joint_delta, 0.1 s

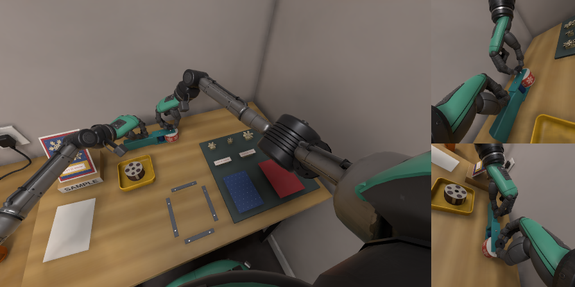R joints 58 13 -40 51 65 -65 -48, 627 -70 70, 2 1 -100, 47 88 1, 17, tips 15 31 124, 24 64 125, 7 62 125, -10 43 56, -22 42 51. L joints 46 23 -49 68 70 -31 -32, 627 35 52, 27 -27 -93, -64 67 -38, 0, tips 16 -49 121, 24 -53 126, 6 -50 123, -10 -43 56, -22 -41 51. Torso joints 287. Base. Camera 104 -30 558, 59 -26 -76, -37 -93 3

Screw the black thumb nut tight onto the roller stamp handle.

R508490500472502504487485t502514496i498492497m500494498r500499500l500500500 L499485494462516499472501t501492497i497511496m499508497r500500500l500500500 T499 B500500500
